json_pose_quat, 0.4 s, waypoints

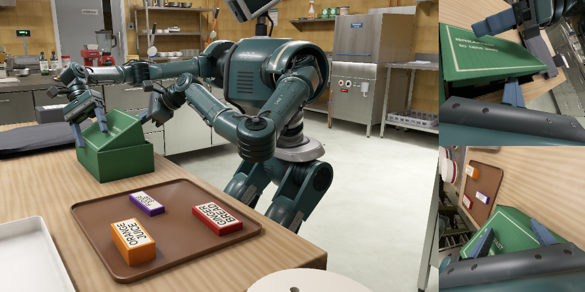R 581 -19 109, -4 67 -74, 64 -55 -53, 77. L 449 -42 125, 58 -60 -55, -40 -80 46, 0. Base. Camera 761 1019 372, -47 -84 -28, -87 49 -1
{"right": {"position": [0.581, -0.019, 0.109], "rotation": [0.343, -0.874, -0.327, -0.104], "gripper": 0.077}, "left": {"position": [0.449, -0.042, 0.125], "rotation": [0.303, 0.874, -0.099, 0.367], "gripper": 0.000}, "base": [0.000, 0.000, 0.000]}

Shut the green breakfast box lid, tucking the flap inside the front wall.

{"right": {"position": [0.578, -0.021, 0.106], "rotation": [0.342, -0.861, -0.360, -0.114]}, "left": {"position": [0.446, -0.042, 0.113], "rotation": [0.296, 0.877, -0.090, 0.368]}}
